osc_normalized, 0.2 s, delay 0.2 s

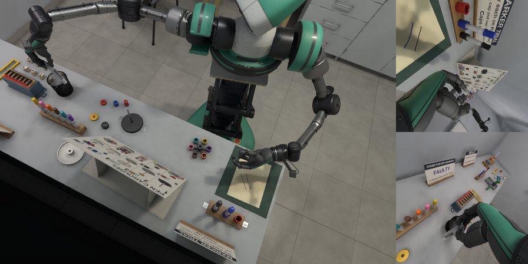R 258 -802 250, 5 19 -98, 4 -98 -19, 10, tips 15 34 124, 24 60 125, 6 59 125, -10 43 56, -22 41 51. L 486 23 194, 2 -92 39, -36 36 86, 32, tips 15 -23 124, 24 -70 125, 6 -70 125, -10 -41 66, -21 -39 60. Base. Camera 848 -139 1072, -44 -1 -90, -16 98 7

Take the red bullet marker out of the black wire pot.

[0.129, 0.261, 0.025, 0.089, -0.047, 0.064, 1.00, 0.007, 0.002, -0.005, 0.000, 0.000, 0.000, 0.000, 0.000, 0.000, 0.000, 0.000, 0.000, 0.000, 0.000, 0.000, 0.000, 0.000, 0.000, 0.000, 0.000, 0.000, 0.33, 0.000, 0.000, 0.000, 0.000, 0.000, 0.000, 0.000, 0.000, 0.000, 0.000, 0.000, 0.000, 0.000, 0.000, 0.000, 0.000, 0.000, 0.000]
